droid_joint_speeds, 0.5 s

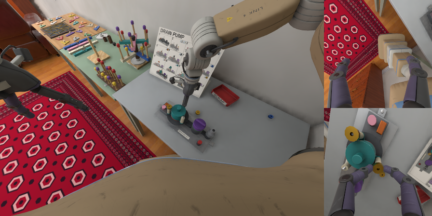R joints 114 13 -128 102 -55 17 -157, 372 -196 118, 0 0 -100, 89 -45 0, 21, tips 0 -19 146, 0 19 146. L joints 151 39 -122 130 -67 41 -93, 269 239 310, 0 0 -100, 0 -100 0, 126, tips 0 75 146, 0 -74 147. Torso joints 569. Base. Camera 68 -40 567, 53 -6 -84, -15 -99 -2

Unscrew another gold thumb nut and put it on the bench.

[-0.12, 0.07, 0.22, -0.04, -0.25, -0.06, 2.00, 0.77, 0.000, -0.008, 0.001, 0.000, 0.008, 0.001, 0.00, 0.00, 0.00, 0.00, 0.00, 0.00, 0.00, 0.00, 0.000, 0.000, 0.000, 0.000, 0.000, 0.000, 0.000, 0.000, 0.000, 0.000]
